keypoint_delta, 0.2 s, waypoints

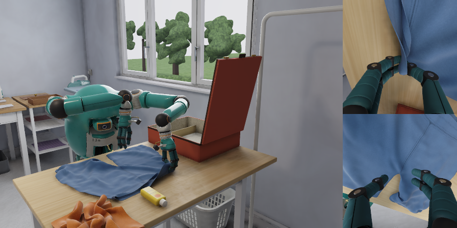R -233 490 1335, -2 100 -8, -23 -9 -97, 50, tips 0 -34 146, 12 33 147, -12 33 147. L -7 591 1270, 16 97 -18, -64 25 73, 0, tips 0 10 145, 12 -2 145, -12 -2 146. Base. Camera 624, 0 25 97, 100 1 0

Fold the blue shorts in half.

R509505537503498499491502511t500500500i500499500m500499500 L500500500t500474485i500519489m500520488 B500500500
